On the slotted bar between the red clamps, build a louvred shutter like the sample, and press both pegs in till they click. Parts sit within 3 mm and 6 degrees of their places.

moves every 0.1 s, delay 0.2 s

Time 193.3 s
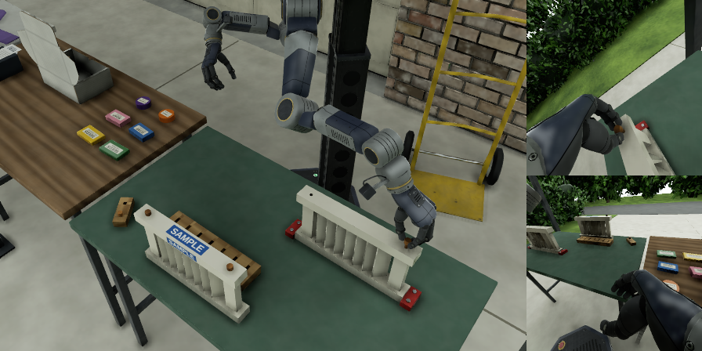C544 R463747626553576463442501419056t515511624i521582626m504582625r488583622l472585609e523729677 L580731431499600499423500564010t516467625i524441626m506443626r490459562l479460556e518699512

Lt500507500i500491500m500490500r500501501l500500501
Lt499504500i500493500r500500502l500500502
Lr500500502
Lr500500502l500500502
Lr500500502
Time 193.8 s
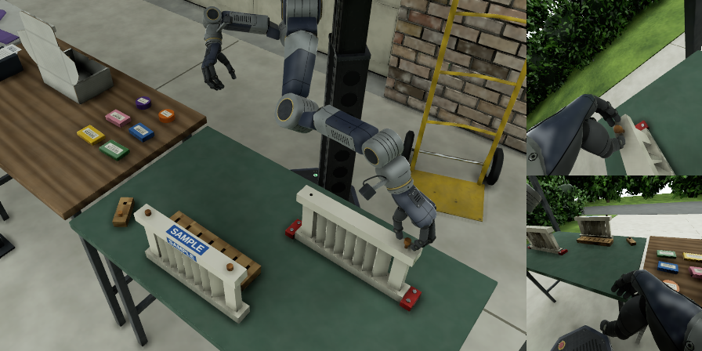C544 R463747626553576463442501419056t515511624i521582626m504582625r488583622l472585609e523729677 L580731431499600499423500564026t516474625i524433626m506433625r490459563l479460557e518699512

L500494502
L500485502r500501501l500501501
L496478502500501500500r500501501
L489477503500504500500
L478476505500507500500
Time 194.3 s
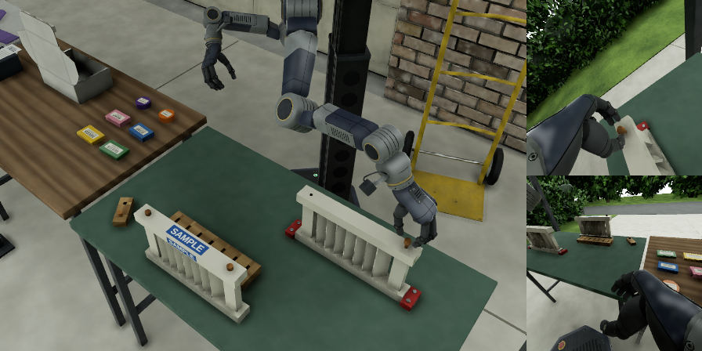C544 R463747626553576463442501419056t515511624i521582626m504582625r488583622l472585609e523729677 L580727431499600499423500564027t515474625i524432626m507432625r490459565l478461559e518698512

L468475507500510500500
L461475510500513500500
L457476511500514500500
L455479513501515500500
L453482514501515501500
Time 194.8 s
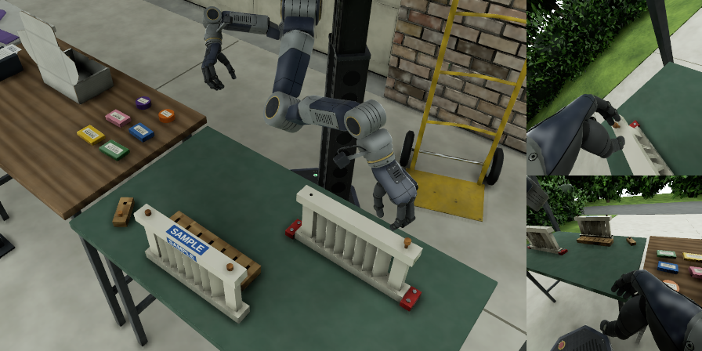C544 R463747626553576463442501419056t515511624i521582626m504582625r488583622l472585609e523729677 L564714435500600499436501577027t515474625i524432626m506432625r490460566l478461560e511698513

L452486514500515501500e477503510
L452489515500515500500
L452492517501515500500
L452495517501515501500
L452499518500515501500
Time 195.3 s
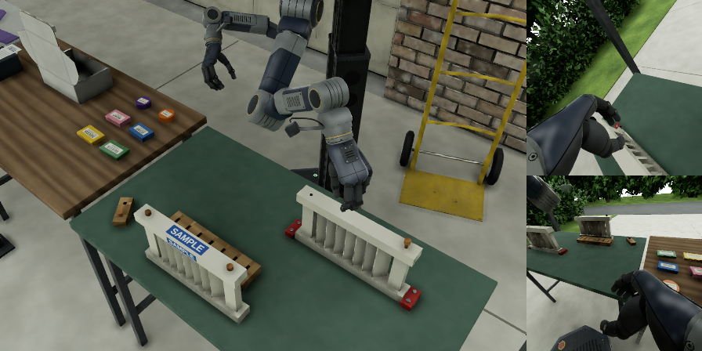C544 R463747626553576463442501419056t515511624i521582626m504582625r488583622l472585609e523729677 L537706442500600499460501592027t515474625i524432626m506432625r490460566l478461560e499701519

L452502518500515500500
R501500501 L452504518500514500500
L452506519500514501500
L453508519500514501500
L454509519501514500500
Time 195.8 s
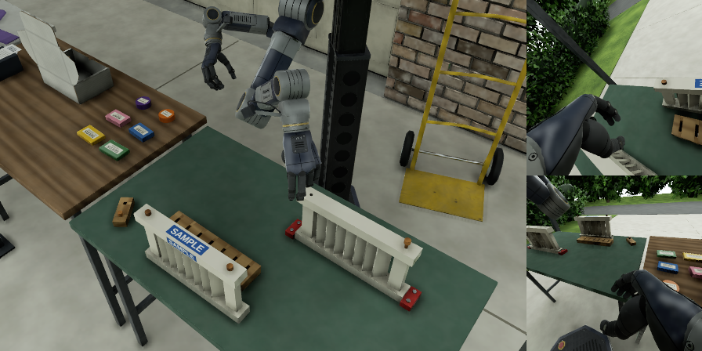C544 R463747626553576463442501419056t515511624i521582626m504582625r488583622l472585609e523729677 L513706450500600499484501599027t515474625i524432626m506432625r490460566l478461560e491707529

L453510520501514500500
L453510520500514500500
L453510519500514501500
L454509519500513501500
L453510519500513500500
